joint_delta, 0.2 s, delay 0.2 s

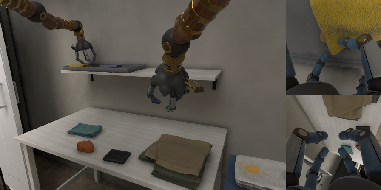R joints 95 87 -136 132 26 -26 -55, 481 -366 329, 54 30 -79, -55 83 -6, 46, tips 0 -33 179, 33 0 179, 0 33 179, -33 0 179. L joints 22 73 -28 19 35 -81 -56, 947 471 422, 17 -9 -98, -72 67 -19, 40, tips 0 30 179, 146 0 158, 0 -30 179, -145 0 158. Torso joints 645. Base. Camera -216 -629 545, 85 45 -25, 46 -89 -3

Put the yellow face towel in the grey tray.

R500500500500500500500501t500500500i500500500m500500500r499500500 L504491499520498494507492t500496500i499500501m500505500r499500500 B500500500
